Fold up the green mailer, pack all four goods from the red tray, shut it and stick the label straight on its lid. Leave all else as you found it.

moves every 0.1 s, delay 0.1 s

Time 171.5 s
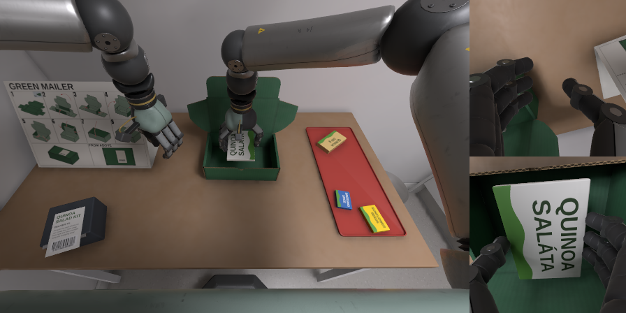C553 R498621357500600500400500502085t500446645i523549646m500549646r477549646e554526318 L448602339500600500411500545034t500527645i523475646m500475647r477475647e391509295 E500552

R493536500
R500539500
R501536499
R501527499
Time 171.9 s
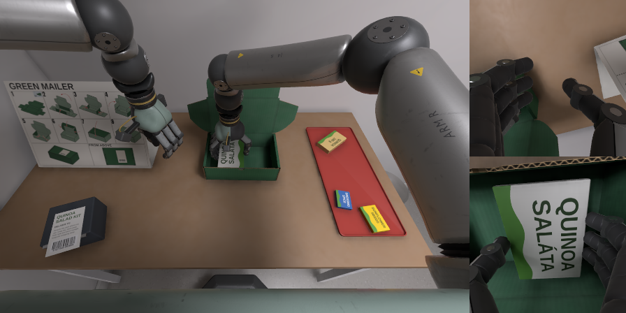C553 R494637358500600500400500502085t500446645i523549646m500549646r477549646e550536320 L448602339500600500411500545034t500527645i523475646m500475647r477475647e391509295 E500552

R501519498
R501512498
R501505499e496502500
hold
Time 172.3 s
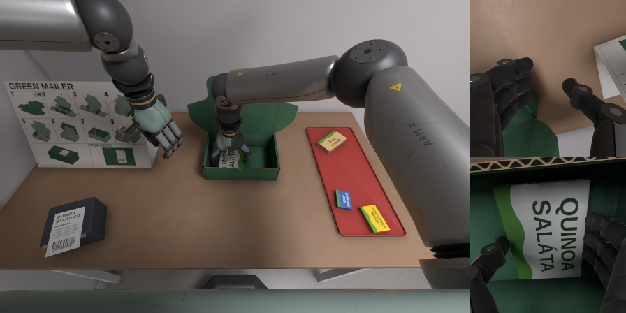C553 R494645358500600500400500502085t500446645i523549646m500549646r477549646e550540320 L447602339500600500411500545034t500527645i523475646m500475647r477475647e391509295 E500552

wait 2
R501499498
Rt500510500i500495500m500495500r500495500
Rt500503500i500498500m500498500r500498500
Rt500499500i500501500m500501500r500501500
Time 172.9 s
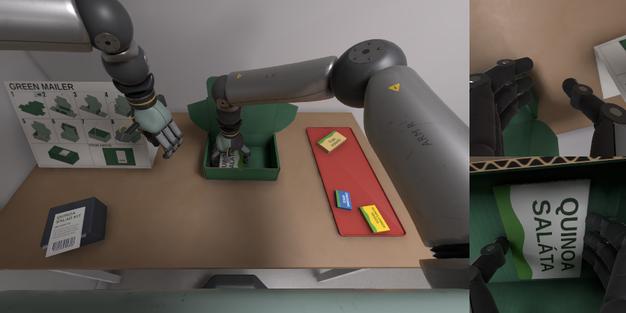C553 R494645358500600500400500502087t500445644i523550646m500549646r477549646e550540320 L447602339500600500411500545034t500527645i523475646m500475647r477475647e391509295 E500552

hold
Ri500501500m500501500r500501500
Rt500499500i500501500m500501500r500501500
Rt500497500i500503500m500503500r500503500
Rt500495500i500505500m500505500r500505500
Rt500498500
Rt500501500
hold
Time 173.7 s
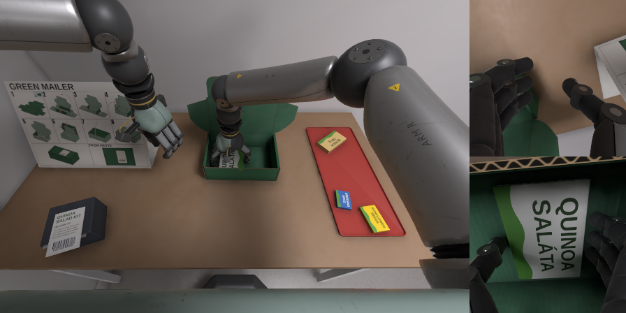C553 R494645358500600500400500502095t500443645i523555646m500555646r477555646e550540320 L447602339500600500411500545034t500527645i523475646m500475647r477475647e391509295 E500552

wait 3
R501496499
R501481499
R501464499
R501455499
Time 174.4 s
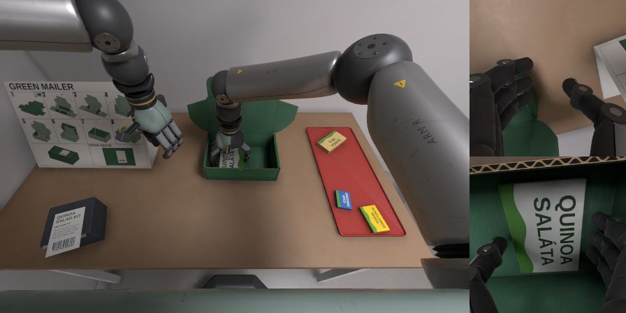C553 R494637358500600500400500502095t500443645i523555646m500555646r477555646e551535319 L448602339500600500411500545034t500527645i523475646m500475647r477475647e391509295 E500552

R503456499
R511462499
R522473497e518480495
R536483496
